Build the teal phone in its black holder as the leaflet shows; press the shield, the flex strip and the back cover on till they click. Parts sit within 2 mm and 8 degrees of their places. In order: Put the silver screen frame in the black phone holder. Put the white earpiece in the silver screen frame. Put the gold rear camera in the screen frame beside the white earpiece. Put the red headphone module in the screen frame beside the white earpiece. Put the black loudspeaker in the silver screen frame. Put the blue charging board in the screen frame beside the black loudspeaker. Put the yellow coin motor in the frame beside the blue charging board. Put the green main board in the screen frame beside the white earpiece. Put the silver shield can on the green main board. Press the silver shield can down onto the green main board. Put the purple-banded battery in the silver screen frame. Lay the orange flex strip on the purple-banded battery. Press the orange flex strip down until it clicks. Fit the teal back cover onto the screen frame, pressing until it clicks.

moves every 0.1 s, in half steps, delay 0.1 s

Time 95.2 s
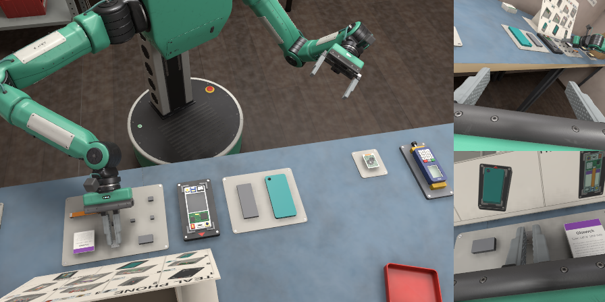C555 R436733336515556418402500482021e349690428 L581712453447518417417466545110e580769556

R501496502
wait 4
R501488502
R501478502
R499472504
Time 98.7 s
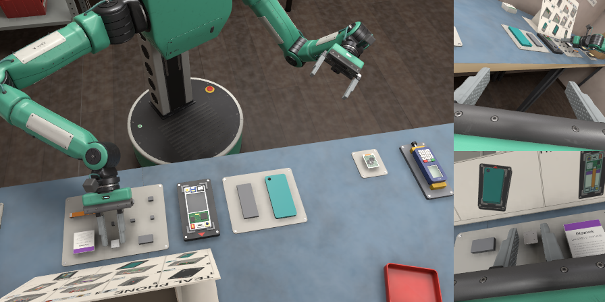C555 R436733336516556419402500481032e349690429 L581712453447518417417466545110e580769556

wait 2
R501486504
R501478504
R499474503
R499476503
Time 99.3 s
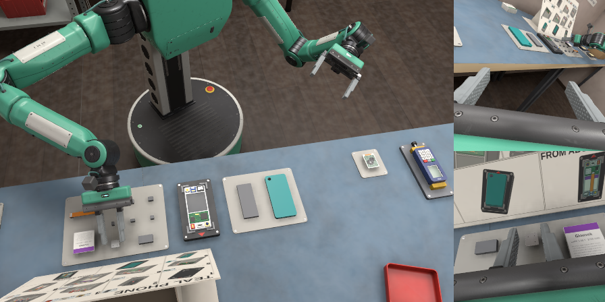C555 R436730336516556419402500481032e349690429 L581712453447518417417466545110e580769556

R501484502
hold
R501496504
hold
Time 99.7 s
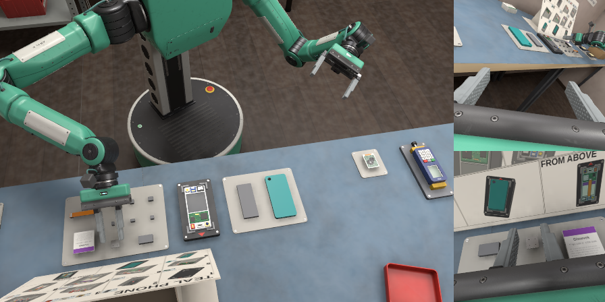C555 R436728336516556419402500481032e349690429 L581712453447518417417466545110e580769556

hold
hold
R501508502500502500500
R500520500
R500520500
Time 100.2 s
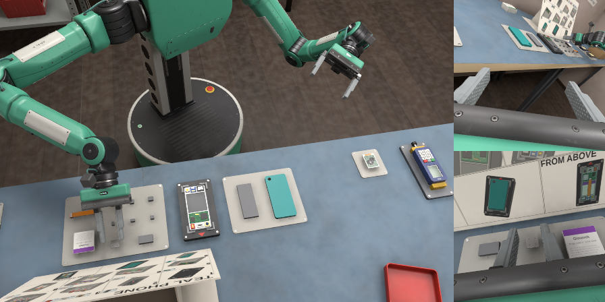C555 R436728336515556419402500482032e349690429 L581712453447518417417466545110e580769556

R501514502498500501494
R501508504
R501504502500500500500
R499500503
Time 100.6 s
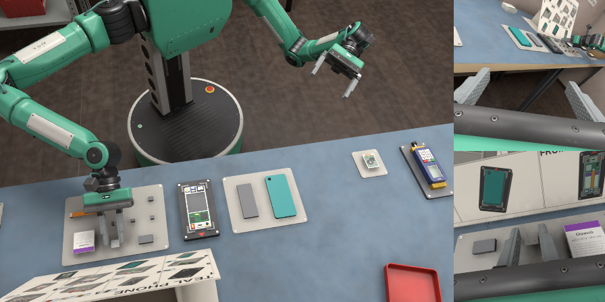C555 R436732336515555418402500482026e349691428 L581712453447518417417466545110e580769556

hold
hold
R501496502500500500474
hold
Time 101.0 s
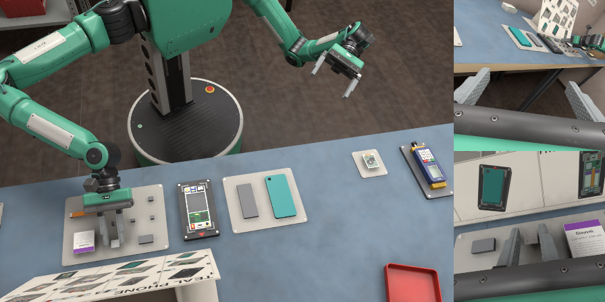C555 R436733336515556418402500482026e349691428 L581712453447518417417466545110e580769556

hold
hold
hold
R501498502
R501500502
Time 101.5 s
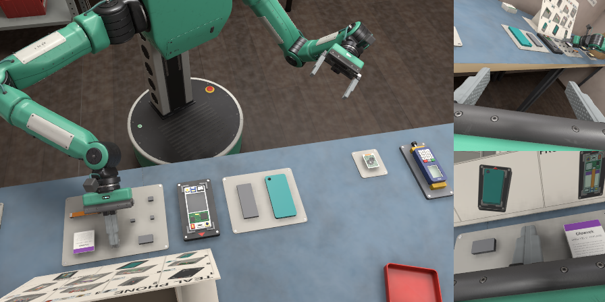C555 R436732336515556418402500482000e349691428 L581712453447518417417466545110e580769556

hold
hold
R499498504500500500532
R499496504
hold
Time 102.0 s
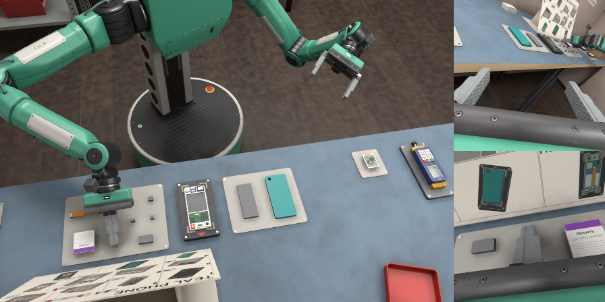C555 R436733336515556418402500482003e349691428 L581712453447518417417466545110e580769556

hold
R501496502
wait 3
R501488502
R501478502
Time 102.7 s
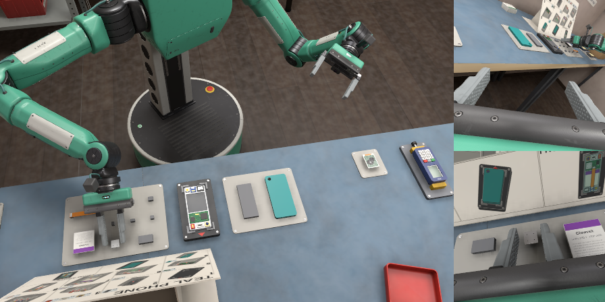C555 R436733336515556418402500482032e349691428 L581712453447518417417466545110e580769556

R499472503
R499474503
R501482504
hold
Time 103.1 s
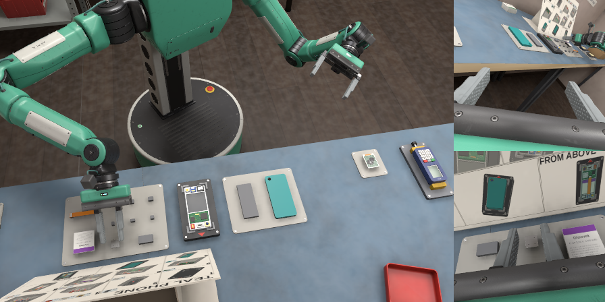C555 R436728336515556418402500482032e349690429 L581712453447518417417466545110e580769556

hold
hold
R501508502
R501520502500502500500
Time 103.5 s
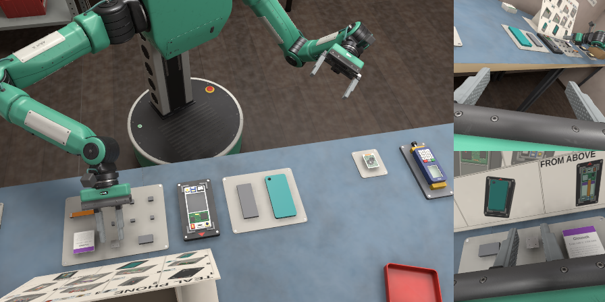C555 R436728336515556418402500482032e349690429 L581712453447518417417466545110e580769556

R500522500
R501516502500500500494
R499508503e504494499
hold
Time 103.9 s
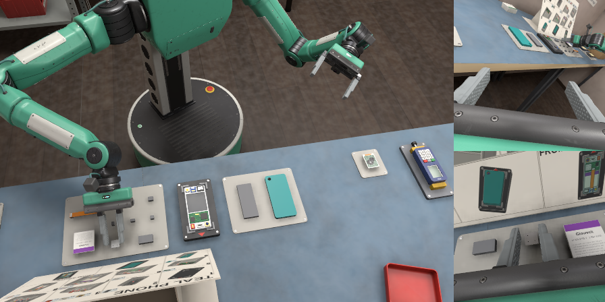C555 R436732336515556418402500483026e349691428 L581712452447518417417466545110e580769556

hold
R501498502
R501498502500500500474
hold
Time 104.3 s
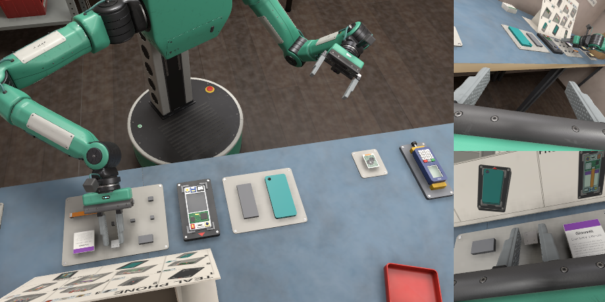C555 R436733336515556418402500482016e349690428 L581712453447518417417466545110e580768556

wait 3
R501498502
hold
hold
R501498502498500501532
R501496502
